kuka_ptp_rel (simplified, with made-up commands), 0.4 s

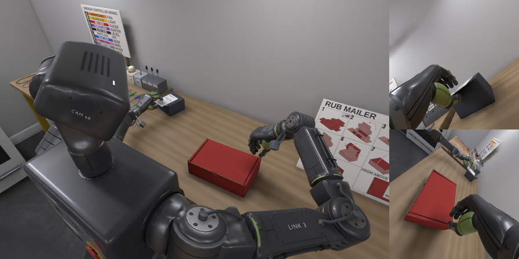R joints 68 42 -64 86 100 -69 -47, 522 -137 152, 4 4 -100, 14 99 5, 11, tips 15 34 124, 21 60 125, 4 60 125, -13 60 121, -28 62 109. L joints 33 26 27 41 114 -46 -115, 656 504 81, 87 -3 -50, -49 12 -86, 23, tips 15 -28 124, 21 -66 125, 4 -66 125, -13 -67 122, -28 -69 109. Torso joints 426. Base. Camera -102 -349 797, 60 49 -64, 59 -80 -6

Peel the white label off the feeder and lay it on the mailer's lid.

R: GRIP(10.6)
L: GRIP(9.0)
L: SET_thumb({thumb_x 0.0, thumb_y -7.8, thumb_z 0.1})
L: SET_index({index_x 0.0, index_y 7.1, index_z 0.0})
L: SET_middle({middle_x 0.0, middle_y 9.3, middle_z -0.1})
L: SET_ring({ring_x 0.0, ring_y 8.7, ring_z 0.0})
L: SET_little({little_x -0.2, little_y 9.3, little_z 0.0})
